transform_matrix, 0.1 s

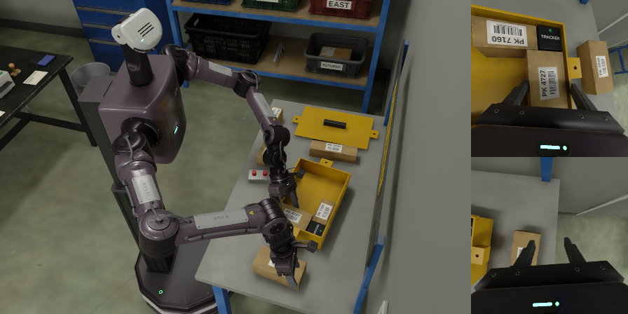R 552 -388 151, 27 -10 -96, -5 -99 8, 58. L 522 -112 81, 29 -49 -83, -48 -82 32, 86. Base. Camera 540 -978 1305, -15 67 -73, 99 14 -7
right matrix: 0.960 -0.054 0.274 0.552 -0.029 -0.995 -0.096 -0.388 0.278 0.084 -0.957 0.151; gripper: 0.058
left matrix: 0.829 -0.481 0.285 0.522 -0.307 -0.818 -0.486 -0.112 0.467 0.315 -0.826 0.081; gripper: 0.086
base: 0.000 0.000 0.000

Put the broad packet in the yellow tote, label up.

right matrix: 0.960 -0.054 0.274 0.552 -0.029 -0.995 -0.095 -0.388 0.278 0.084 -0.957 0.151
left matrix: 0.829 -0.481 0.285 0.522 -0.307 -0.818 -0.487 -0.111 0.468 0.316 -0.825 0.081
